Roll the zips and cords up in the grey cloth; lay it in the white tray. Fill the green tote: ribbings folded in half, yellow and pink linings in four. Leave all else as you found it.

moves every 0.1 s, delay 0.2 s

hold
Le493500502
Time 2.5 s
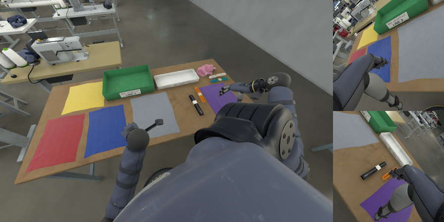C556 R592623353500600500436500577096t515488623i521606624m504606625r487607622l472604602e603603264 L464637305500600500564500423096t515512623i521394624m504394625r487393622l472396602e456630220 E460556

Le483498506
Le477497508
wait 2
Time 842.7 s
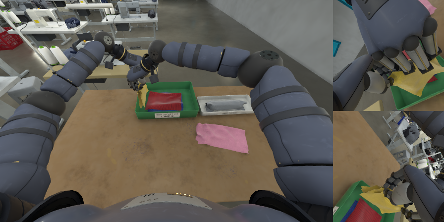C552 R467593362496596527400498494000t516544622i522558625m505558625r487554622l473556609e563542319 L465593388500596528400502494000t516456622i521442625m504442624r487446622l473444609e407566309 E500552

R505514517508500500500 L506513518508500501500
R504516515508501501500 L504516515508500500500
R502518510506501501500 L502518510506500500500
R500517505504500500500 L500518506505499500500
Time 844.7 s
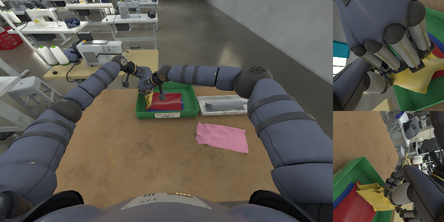C552 R473615375496589545400498494000t516544622i522558625m505558625r487554622l473556609e567554318 L472615400499589545400502494000t516456622i521442625m504442624r487446622l473444609e414577309 E500552

R509506500 L509506501
R508505500 L508506500
R506504500 L506504500
R504502500 L504502500
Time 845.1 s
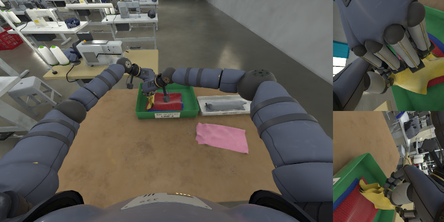C552 R478618375496589545400498494000t516544622i522558625m505558625r487554622l473556609e570555318 L476618400499589545400503494000t516456622i521442625m504442624r487446622l473444609e417578310 E500552

R502501500 L502501500
hold
hold
hold
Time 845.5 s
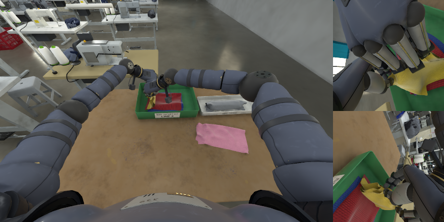C552 R479619375496589545400498494000t516544622i522558625m505558625r487554622l473556609e571556318 L478619400499589546400502494000t516456622i521442625m504442624r487446622l473444609e418578310 E500552

hold
R503502500 L504502500
R507504500 L507504500
R511506500 L511506500
R513507500 L513508501
R514509500 L514510501
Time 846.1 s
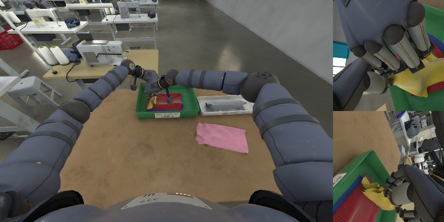C552 R482620375496589545400498494000t516544622i522558625m505558625r487554622l473556609e573557317 L480620400500589546400503494000t516456622i521442625m504442624r487446622l473444609e420579310 E500552

R515511501 L515511500
R515513501e510505497 L515512501
R516514501e511506496 L516513501
R516514501e512508495 L516514501
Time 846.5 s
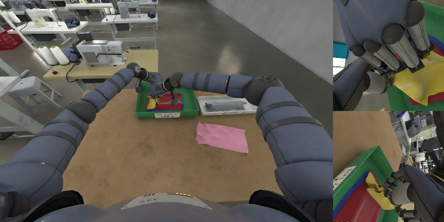C552 R488625375496589545400498494000t516544622i522558625m505558625r487554622l473556609e578559316 L487625401499589545400502494000t516456622i521442625m504442624r487446622l473444609e425581311 E500552

R516514501e511509495 L517514501
R516515501e509508496 L516515501
R515515501 L515515500
R515515501 L514515500
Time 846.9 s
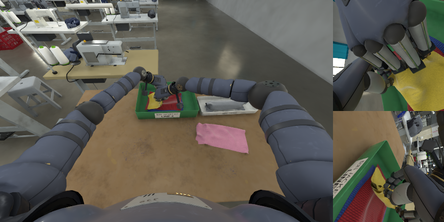C552 R496632376496589545400498494000t516544622i522558625m505558625r487554622l473556609e582563314 L494632401499589545400502494000t516456622i521442625m504442624r487446622l473444609e432583312 E500552

R514514501 L514514501
R513512501 L513512501
R512512500 L512511500
R510509500 L510510500
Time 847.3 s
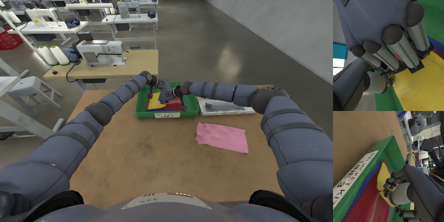C552 R501638376496589545400498494000t516544622i522558625m505558625r487554622l473556609e585567312 L499638401499589545400503494000t516456622i521442625m504442624r487446622l473444609e439584312 E500552

R508508500 L508508501
R507506501 L507506501
R505505500 L505504500
R503502500
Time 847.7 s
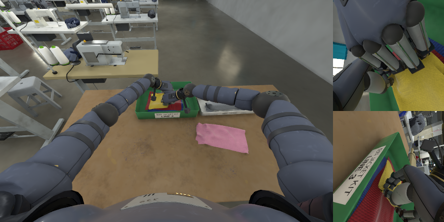C552 R505641376496589545400498494000t516544622i522558625m505558625r487554622l473556609e587570311 L503641402499589546400502494000t516456622i521442625m504442624r487446622l473444609e444585312 E500552

hold
hold
L500500500
hold
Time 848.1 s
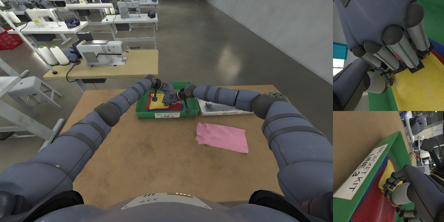C552 R506642376496589545400498494000t516544622i522558625m505558625r487554622l473556609e588571310 L504642402499589546400502494000t516456622i521442625m504442624r487446622l473444609e445585312 E500552

hold
Rt501512495
Rt501507497i499494498m500497499r500501500l500502500 Lt500492497i500507498m500502500r500499500l500498500
Rt500497501i499498500m499500500r500504500l500504500 Lt499502500i500502499m500500501r500496500l500495500
R501500500t499491502i500501500m500501500r500506500l500506500 Lt499509502i500499500m500498501r500494500l500494500
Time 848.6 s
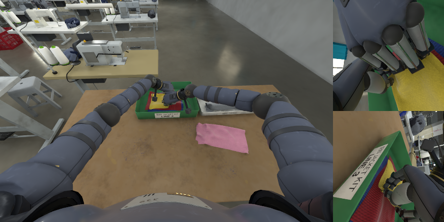C552 R505642376496589545400498494000t516544622i521558625m505558625r487554622l473556609e588571310 L504642402499589546400502494000t516456622i521442625m504442624r487446622l473444609e445585312 E500552

Rt499490503i500502501m500502501 Lt499510502i500498500l500495500
Rt499491502i500503501 Lt499510502
Rt500494501i500504501m500503501r500503500l500503500 Li500497500m500497500r500497500l500497500
Rt500497500i500502500m500502500 L501500500
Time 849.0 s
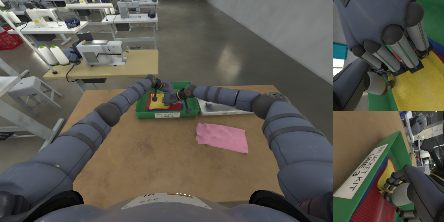C552 R506642377496589545400498494010t515534625i521560625m504560626r487560622l473562609e588571310 L504642402499589546400502494010t515466624i521440625m504440625r487440622l473438609e445585312 E500552

R502500500t500498500i500503500m500503500r500503500l500503500 L502500500t500503500i500497500m500496500r500496500l500496500
R503500500t500498500r500503500l500503500 L503499501i500497500
R504500500t500497500i500503500m500503500r500503500l499503500 L504499501t500503500i500497500m500497500r500497500l500497500
R504499500t500497500i500503500m500503500r500503500l499503500 L505499500i500497500m500497500r500497500l500497500
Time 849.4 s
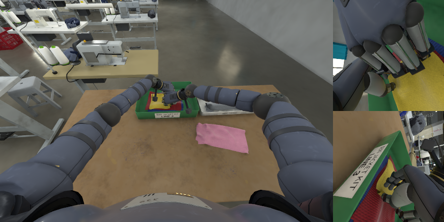C552 R506642377496589545400498494017t515531625i521563626m504563626r487563622l473565610e588571310 L505642402499589546400502494018t515470625i521437625m504437625r487436622l473434609e446585312 E500552

R504499500t500497500 L505499500t500503500i500497500m500497500r500497500l500497500
R505499500t500497500i500503500m500503500r500503500l500503500 L504499500t500503500i500497500m500497500r500497500l500497500
R505499500t500497500i500503500m500503500l500503500 L504499500t500503500i500497500m500497500r500497500l500497500
R505499500t500497500i500503500m500503500r500503500l500504500 L505499500t500503500i500497500r500497500
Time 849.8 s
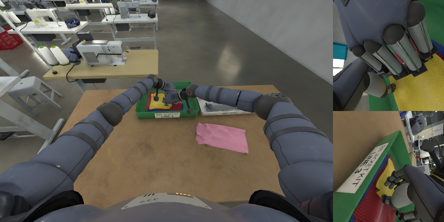C552 R508641377496589545400498494023t515528625i521566626m504566626r487566622l472568610e590571310 L507641402499589546400503494024t515473625i521434625m504433625r487433622l473431609e448584312 E500552

R504498500i500503500m500503500 L505498500t500503500m500498500l500498500
R504496500t501498500r500502500 L504495500
R503493500t501498500i500502500r500502500l500501500 L504493500i500499500m500498500r500499500l499498500
R503490500 L503491500m500499500
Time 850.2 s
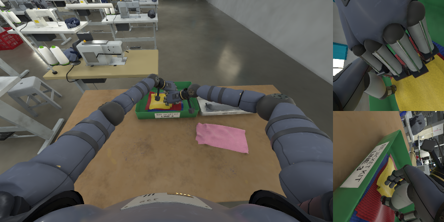C552 R510641377496589545400498494030t515525625i521569626m504569626r487569622l472572610e591571309 L508640402499589546400502494030t515476625i521431625m504431625r487430622l473428609e449583312 E500552

R502488500m500501500l500501500e504491500 L503489499t500501500i500499500m500499500r500499500
R501486500t500499500e503490501 L501486500
R500484500t500499500i500501500m500501500r500501500l500501500e503490501 L500484500i500499500m500499500r500499500l500499500
R502481499499500500500e505489500 L497481498499500500500
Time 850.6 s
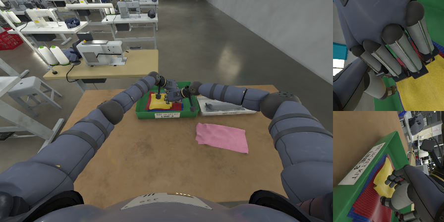C552 R511636377496589545400498494032t515524625i521570626m504570626r487571622l472573610e593567309 L510636402499589546400502494032t514477625i521430625m504429625r487429622l472427609e448582313 E500552

R504478499498500500500t500498500i500502500m500502500r500502500l500502500e505488500 L494478496498500500500t501502500i500498500m500498500r500498500l500498500
R506475498497500500500e507486499 L491475492497500500500
R508475497495500500500t500497500i500503500m500503500r500503500l500503500e507487498 L487474488496500500500t500504500i500497500m500497500r500497500l500497500e473490503
R511475496494500500500t500497500m500503500l500503500e509487497 L481474484494501500500i500497500r500497500
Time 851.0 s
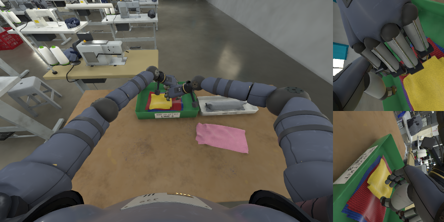C552 R512627376496590543400498494035t515522625i521572626m504572626r487573622l472575610e595562309 L507627400499590543400502494035t515478625i521428625m504428625r487427622l472425609e441579314 E500552

R514475495492500500500t500497500i500503500r500503500l500503500 L476476481492501499500t500503500i500497500m500497500r500497500l500497500
R517479494491499499500t500496500i500504500m500504500r500504500l500504500 L473479477490500499500t500504500i500496500m500496500r500496500l500496500
R520481495490500499500i500503500 L471481475489500499500
R520485494489500499500t500495500i500505500m500505500r500505500l500505500 L470485474489500499500t500505500i500495500m500495500r500495500l500495500
